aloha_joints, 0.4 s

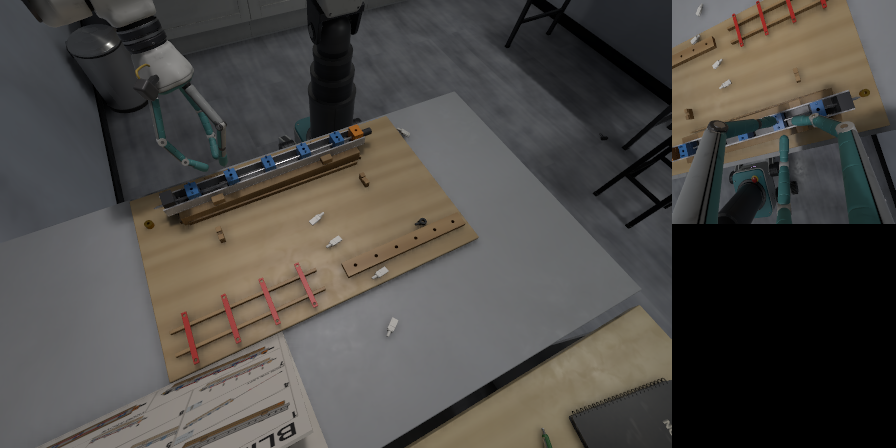R joints 111 112 -95 124 -88 79 -30, 385 -437 111, 34 11 -93, -68 -66 -32, 27, tips 0 -20 199, 18 10 200, -17 10 199. Torso joints 249. Base. Camera 850 -419 607, -43 23 -87, 43 90 3
[1.939, 1.947, -1.654, 2.164, -1.542, 1.372, -0.519, 0.15, 0.000, -0.020, 0.199, 0.018, 0.010, 0.200, -0.017, 0.010, 0.199, 0.249, 0.000, 0.000, 0.000]

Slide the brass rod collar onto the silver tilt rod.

[1.966, 2.112, -1.762, 1.907, -1.450, 1.205, -0.657, 0.15, 0.000, -0.020, 0.199, 0.018, 0.010, 0.199, -0.016, 0.010, 0.199, 0.247, 0.000, 0.000, 0.000]
